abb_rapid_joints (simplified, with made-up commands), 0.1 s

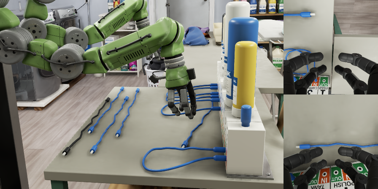R joints -8 21 39 51 133 123 66, 651 -134 73, 21 -4 -98, 20 98 0, 26, tips 18 -21 130, 18 21 130, -18 16 147, -18 -16 147. L joints 32 -21 82 61 60 -135 -67, 483 399 135, 30 0 -96, 0 100 0, 26, tips 18 21 131, 18 -21 130, -18 -16 146, -18 16 146. Torso joints 669. Base. Camera 709 -1188 463, -17 94 -29, 98 17 -4
T_ROB_R: MoveAbsJ [-8.1,20.9,38.8,51.3,133.2,123.1,65.9], v10, fine, tool0;
T_ROB_R: g_MoveTo 26.5;
T_ROB_R: Set_thumb [18.4,-21.4,130.4];
T_ROB_R: Set_index [18.4,21.1,130.4];
T_ROB_R: Set_middle [-18.4,16.3,146.7];
T_ROB_R: Set_ring [-18.4,-16.3,146.6];
T_ROB_L: MoveAbsJ [31.6,-21.1,81.9,60.6,59.9,-135.1,-67.4], v10, fine, tool0;
T_ROB_L: g_MoveTo 26.2;
T_ROB_L: Set_thumb [18.4,21.0,130.7];
T_ROB_L: Set_index [18.4,-21.2,130.5];
T_ROB_L: Set_middle [-18.4,-16.1,146.4];
T_ROB_L: Set_ring [-18.4,16.5,146.3];
Set_torso [668.8];
Set_base [0.0,0.0,0.0];

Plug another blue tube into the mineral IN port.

T_ROB_R: MoveAbsJ [-9.0,22.3,38.2,51.4,127.8,126.0,77.9], v100, fine, tool0;
T_ROB_R: g_MoveTo 26.3;
T_ROB_R: Set_thumb [18.4,-20.8,130.6];
T_ROB_R: Set_index [18.4,21.4,131.1];
T_ROB_R: Set_middle [-18.4,16.8,146.9];
T_ROB_R: Set_ring [-18.4,-16.4,146.7];
T_ROB_L: MoveAbsJ [31.5,-21.0,81.9,60.5,59.8,-135.1,-67.4], v10, fine, tool0;
T_ROB_L: g_MoveTo 26.1;
T_ROB_L: Set_thumb [18.4,21.2,131.0];
T_ROB_L: Set_index [18.4,-20.8,130.5];
T_ROB_L: Set_middle [-18.4,-16.3,146.1];
T_ROB_L: Set_ring [-18.4,16.8,146.4];
